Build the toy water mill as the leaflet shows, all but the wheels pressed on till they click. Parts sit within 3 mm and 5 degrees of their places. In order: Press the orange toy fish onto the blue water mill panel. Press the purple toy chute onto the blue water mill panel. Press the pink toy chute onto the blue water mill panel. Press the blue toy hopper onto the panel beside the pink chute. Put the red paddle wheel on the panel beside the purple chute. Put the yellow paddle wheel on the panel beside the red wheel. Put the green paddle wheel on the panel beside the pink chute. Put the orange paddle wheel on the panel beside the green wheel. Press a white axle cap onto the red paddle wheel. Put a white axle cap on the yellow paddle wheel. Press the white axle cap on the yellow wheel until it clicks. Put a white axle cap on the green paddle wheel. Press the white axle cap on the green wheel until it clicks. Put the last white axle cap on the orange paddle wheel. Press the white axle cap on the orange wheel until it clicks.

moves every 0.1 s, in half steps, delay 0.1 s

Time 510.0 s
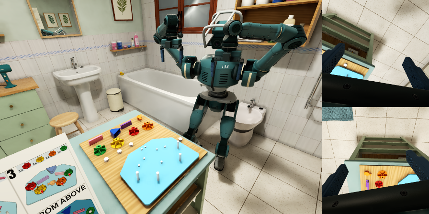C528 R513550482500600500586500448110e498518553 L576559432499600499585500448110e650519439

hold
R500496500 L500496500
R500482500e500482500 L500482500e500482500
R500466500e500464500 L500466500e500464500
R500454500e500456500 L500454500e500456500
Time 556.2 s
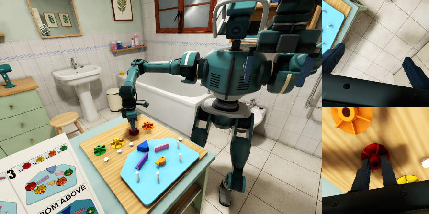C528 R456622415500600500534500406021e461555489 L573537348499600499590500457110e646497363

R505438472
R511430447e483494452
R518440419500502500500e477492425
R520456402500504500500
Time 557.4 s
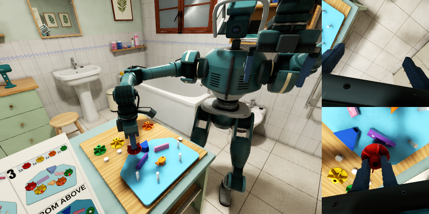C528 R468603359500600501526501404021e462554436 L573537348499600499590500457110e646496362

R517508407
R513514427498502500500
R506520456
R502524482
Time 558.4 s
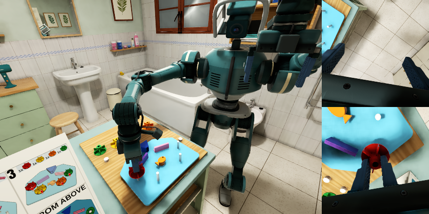C528 R473608339500600500524500403021e475556414 L573537348499600499590500457110e646496362

R500506502
R498510502
R500516500
R500518500
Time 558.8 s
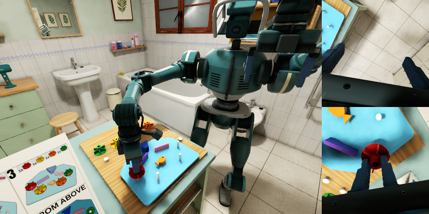C528 R473610340500600500524500403021e475556415 L573537348499600499590500457110e646496362

R500512500
hold
hold
R500516500
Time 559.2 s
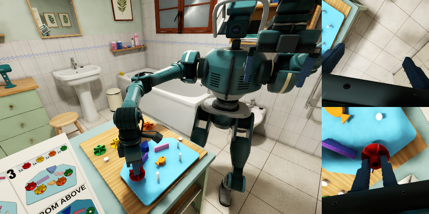C528 R473612340500600500524500403021e475557415 L573537348499600499590500457110e646496362

R500532500
R500536498
R500528498
R500518500
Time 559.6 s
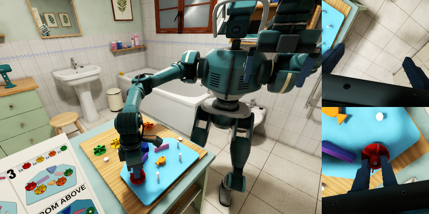C528 R473617340500600500524500403021e475560415 L573537348499600499590500457110e646496362

R500508500500500500516
hold
hold
hold
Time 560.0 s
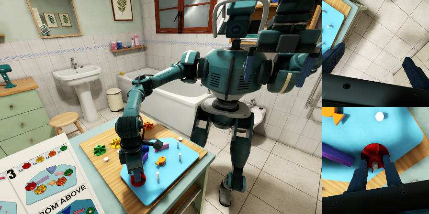C528 R473620340500600500524500403034e475561414 L573537348499600499590500457110e646496362

R500496500
R500476500
R497454506
R478452538500502500500
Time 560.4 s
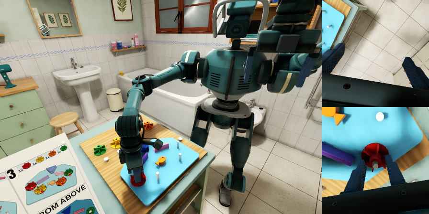C528 R473618340500600500524500403037e475560414 L573537348499600499590500457110e646496362

R454466574500504500500
R438482598500506500500
R433494608500506500500e447492607
R430502612502506498500e457492606
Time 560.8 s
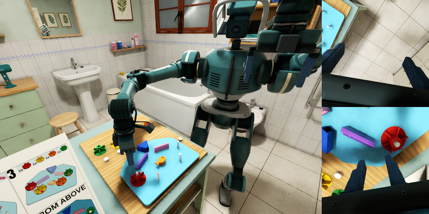C528 R464610353500600499522500402037e466557428 L573537348499600499590500457110e646496362

R431502610502508498500
R433504610500508500500
R435508608500506500500
R442518593502504498500
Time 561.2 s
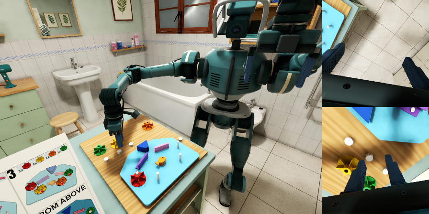C528 R449610377500600499516499401037e458556452 L573537348499600499590500457110e646496362

R455528572502504498500
R472534543500502500500
R488530519
R498518504
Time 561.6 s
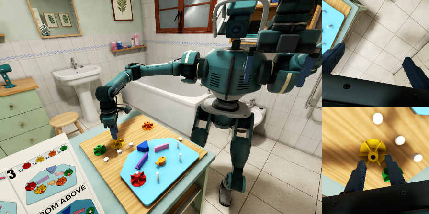C528 R439615393500600500514500401037e457557466 L573537348499600499590500457110e646496362

R500506500
hold
hold
R500514500
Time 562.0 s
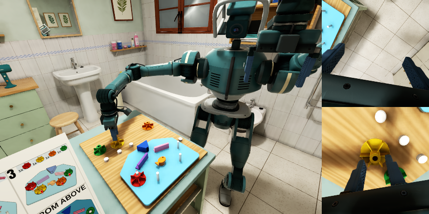C528 R439617393500600500514500401037e457557466 L573537348499600499590500457110e646496362

R500526500500502500500
R500528500
R500520498500500500463
R500512500
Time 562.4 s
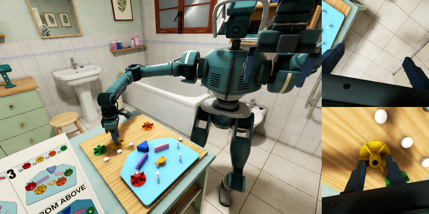C528 R439622393500600500513500401036e457559466 L573537348499600499590500457110e646496363

R500506500
hold
hold
R500478498
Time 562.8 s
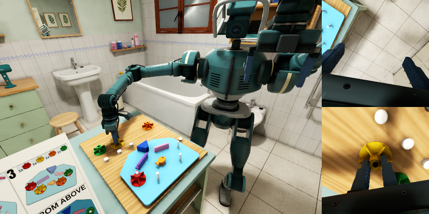C528 R439623393500600500514500401021e457559465 L573537348499600499590500457110e646496363

R507450495
R525428474500502500500
R547424450
R568438426502502500500
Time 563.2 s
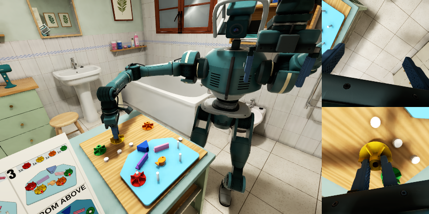C528 R442612390500600500513500401021e457557464 L573537348499600499590500457110e646496363

R581458414500504500500e506486422
R586476408500506500500e513490415
R588488406500506500500e519494407
R590496405500506500500e526494404
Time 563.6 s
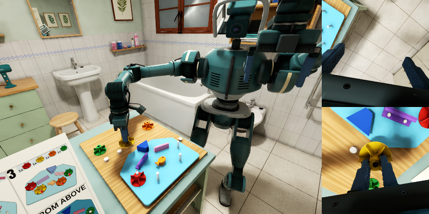C528 R460604371500600500509500400021e459554448 L573537348499600499590500457110e646496362

R590498405500506502500e538496403
R588498406500506502500
R586500408498504500500
R574506419498504500500
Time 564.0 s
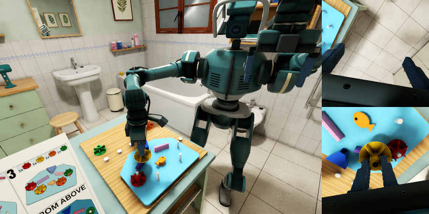C528 R479604350500600501505501400021e467554427 L573537348499600499590500457110e646496363

R561512434
R538520460
R516524480
R505518494
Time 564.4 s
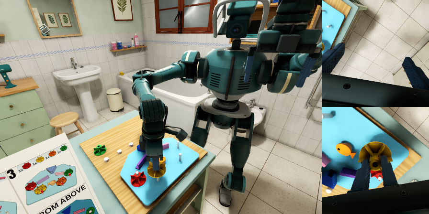C528 R491607338500600500503500400021e477554412 L574537348499600499590500457110e646496363

hold
R500500500
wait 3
R500502502
R500506502
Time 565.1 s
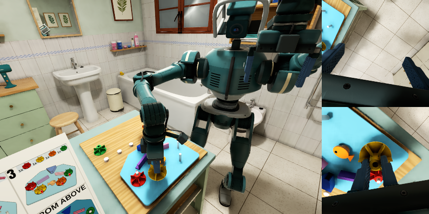C528 R491608338500600500504500400021e477556412 L573537348499600499590500457110e646496362

R500510500
R500514500
R500518500
hold
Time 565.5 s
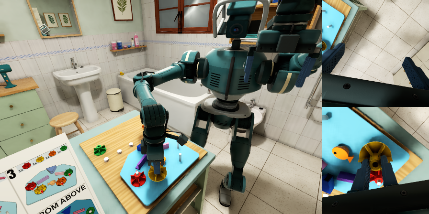C528 R491610338500600500504500400021e477556412 L573537348499600499590500457110e646496362

hold
R500500500
hold
R500504500
R500516500
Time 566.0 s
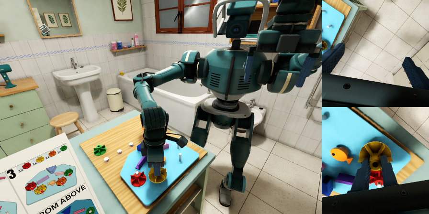C528 R491612338500600500504500400021e477557412 L573537348499600499590500457110e646496362

R500530500
R500534500
R500528500
R500518500
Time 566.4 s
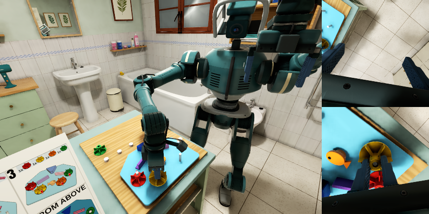C528 R491617338500600500504500400021e477560412 L573537348499600499590500457110e646496362

R500508498500500500516
hold
hold
hold
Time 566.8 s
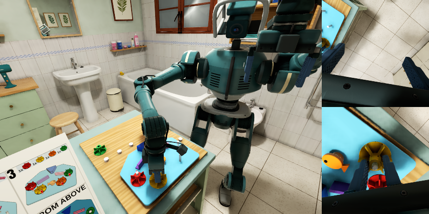C528 R491620338500600500504500400032e478561412 L573537348499600499590500457110e646496362

R498496502
R494480503
R485464511
R459462526500502500500
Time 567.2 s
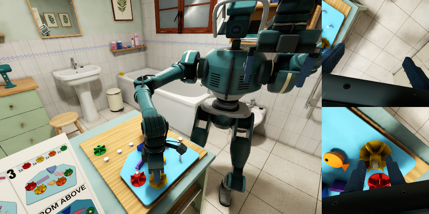C528 R491618338500600500504500400037e477560412 L573537348499600499590500457110e646496362

R431468543500504500500
R410480555
R403490563500504498500
R401498564500504498500
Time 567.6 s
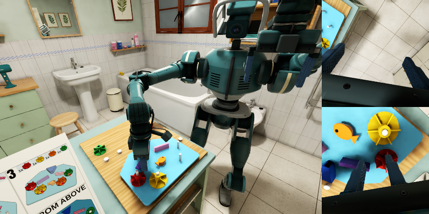C528 R477611347500600500502500400037e470557421 L573537348499600499590500457110e646496362

R399500564500506500500
R399500562500506500500
R399500562500506500500
R399500562
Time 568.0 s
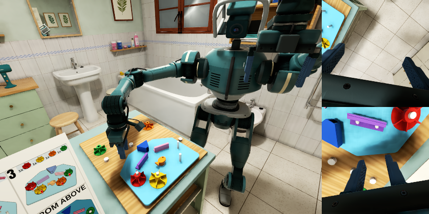C528 R455611360500600500498500400037e463557435 L573537348499600499590500457110e646496362

R399500562500504500500
R403502561500506500500
R408506559
R423516549
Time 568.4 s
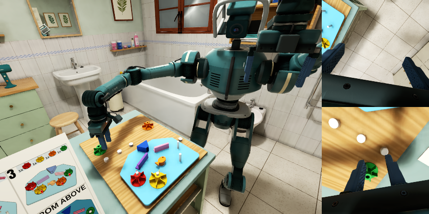C528 R434611374501600499494499400037e460557444 L573537348499600499590500457110e646496362

R442524534500502502500
R470530517
R491528505
R500518498
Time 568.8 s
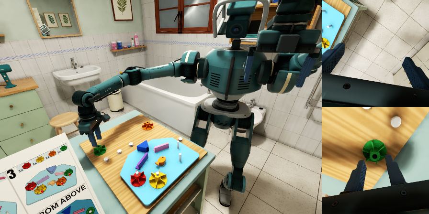C528 R421616382500600500493500400037e459558447 L573537348499600499590500457110e646496362

hold
hold
hold
R500512500
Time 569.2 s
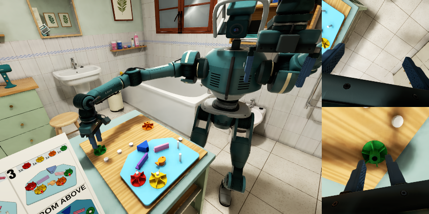C528 R421618382500600500493500400037e459559446 L573537348499600499590500457110e646496362

R500524500
R500526500
R500520500500502500463
R500512502
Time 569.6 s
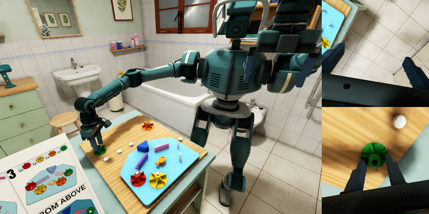C528 R421622382500600500493500400037e460560446 L573537348499600499590500457110e646496362

R500506500
hold
hold
hold
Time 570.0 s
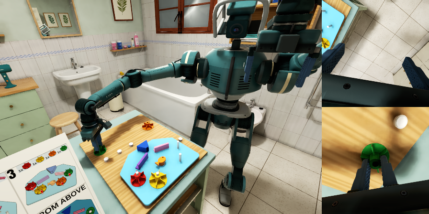C528 R421623382500600500492500400020e460561446 L573537348499600499590500457110e646496362

hold
R502480500
R508456501
R526434501
R553426497502500498500
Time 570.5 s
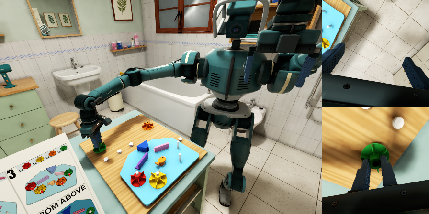C528 R422617382499600499492499400020e459559447 L573537348499600499590500457110e646496362

R581436496e493470527
R603452496e495478532
R615472497
R619484496
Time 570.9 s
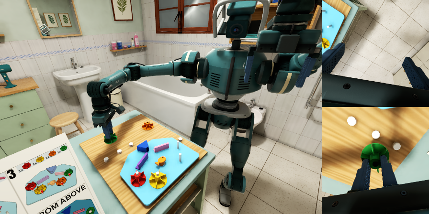C528 R441604381499600500492500400020e458554453 L574537348499600499590500457110e646496362

R621492494
R621498494
R621502494
R619502494
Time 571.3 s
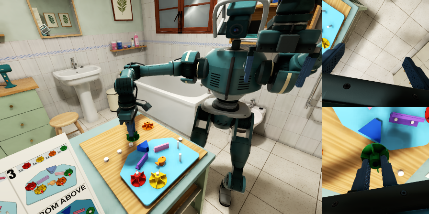C528 R466603380500600500492500400020e458554455 L573537348499600499590500457110e646496363

R621502492
R619500494
R617502494500500500500e511496447
R611504495
